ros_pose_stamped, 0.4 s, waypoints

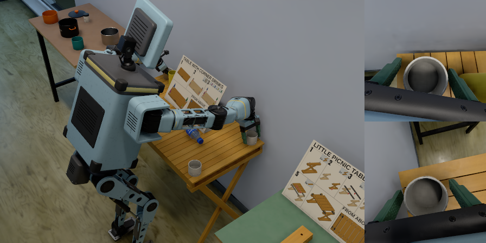R 655 -313 768, -2 -33 -94, -100 -1 2, 93. L 670 498 768, 56 -16 -82, -26 -96 0, 93. Base. Camera -630 -1434 2251, 45 63 -63, 81 -59 -1
right_pose: {position: {x: 0.6548, y: -0.3132, z: 0.7681}, orientation: {x: 0.701, y: -0.694, z: 0.111, w: 0.126}}
right_gripper: {position: 0.0931}
left_pose: {position: {x: 0.6697, y: 0.4979, z: 0.7685}, orientation: {x: 0.945, y: -0.126, z: 0.299, w: 0.043}}
left_gripper: {position: 0.0930}
base: {forward: 0.0000, left: 0.0000, turn_left: 0.000}

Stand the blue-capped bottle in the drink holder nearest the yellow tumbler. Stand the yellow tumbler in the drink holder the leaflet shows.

right_pose: {position: {x: 0.6396, y: -0.2850, z: 0.8185}, orientation: {x: 0.701, y: -0.703, z: 0.080, w: 0.089}}
right_gripper: {position: 0.0731}
left_pose: {position: {x: 0.6491, y: 0.5032, z: 0.8003}, orientation: {x: 0.946, y: -0.128, z: 0.295, w: 0.040}}
base: {forward: -0.0009, left: 0.0003, turn_left: 0.000}
